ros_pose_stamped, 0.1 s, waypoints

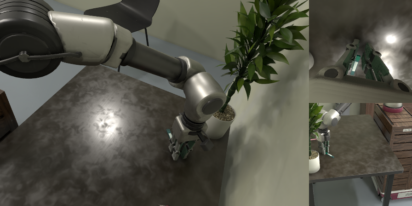R 902 364 769, 0 0 -100, -78 -62 0, 18. Camera 863 -62 1353, -12 70 -70, 92 35 18
pose: {position: {x: 0.9021, y: 0.3639, z: 0.7687}, orientation: {x: 0.901, y: -0.434, z: 0.000, w: 0.001}}
gripper: {position: 0.0182}

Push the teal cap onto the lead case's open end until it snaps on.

pose: {position: {x: 0.9027, y: 0.3637, z: 0.7716}, orientation: {x: 0.902, y: -0.432, z: 0.004, w: 0.000}}
gripper: {position: 0.0583}
